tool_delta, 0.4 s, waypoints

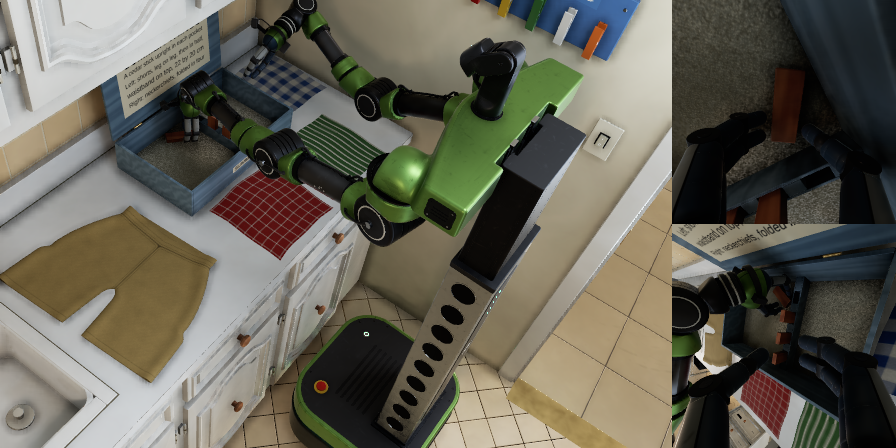R -43 1326 1630, -52 75 -40, 21 57 80, 32, tips 0 -25 145, 12 24 146, -12 24 147. L -211 1507 1543, -6 100 -3, -34 1 94, 38, tips 0 28 146, 12 -27 146, -12 -27 146. Base. Camera 1539, 12 77 63, 99 -15 0

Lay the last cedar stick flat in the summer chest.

R500500500t500501500i500499500m500499500 L500501506500500500499t500499499i500500500m500500500
